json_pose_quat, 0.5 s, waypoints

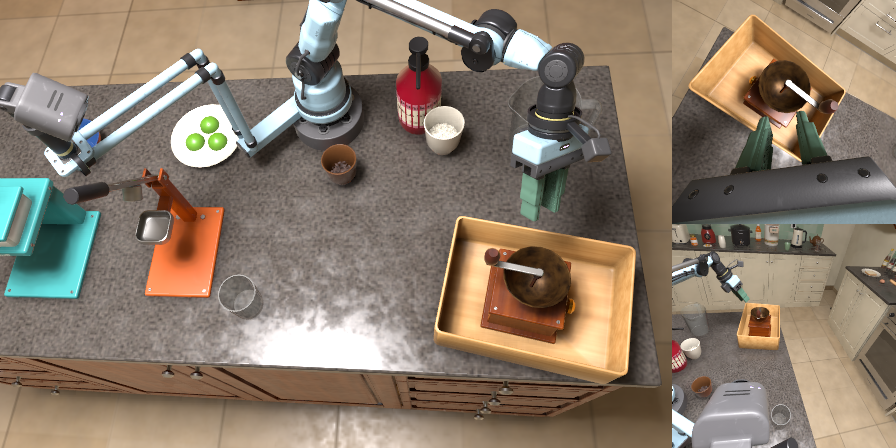R 506 37 242, 37 -38 -85, -20 -92 32, 32. Camera 650 -355 1019, -40 17 -90, 65 75 -14
{"arm": {"position": [0.506, 0.037, 0.242], "rotation": [0.182, 0.959, -0.068, 0.207], "gripper": 0.032}}

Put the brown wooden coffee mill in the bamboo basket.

{"arm": {"position": [0.505, 0.037, 0.243]}}
